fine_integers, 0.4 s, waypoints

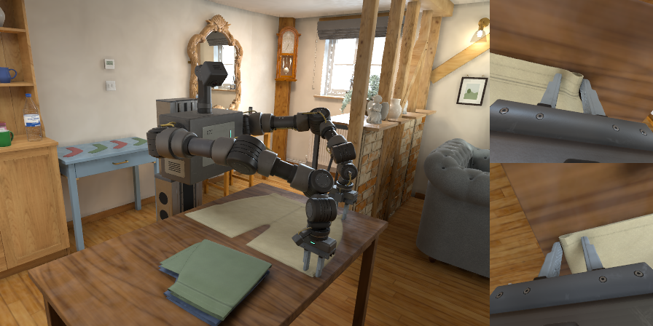R 676 -197 14, -4 0 -100, -99 12 4, 34. L 606 255 14, -3 1 -100, 99 -11 -4, 34. Base. Camera 995 -1053 612, -55 79 -28, 82 57 3
67606,-19667,1353,20695,-23284,-450,3361,60601,25495,1440,-23235,-20709,315,3352,0,0,0

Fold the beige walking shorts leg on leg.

67332,-19619,955,20692,-23277,-452,2464,60279,25530,1063,-23239,-20715,313,2516,1,0,1
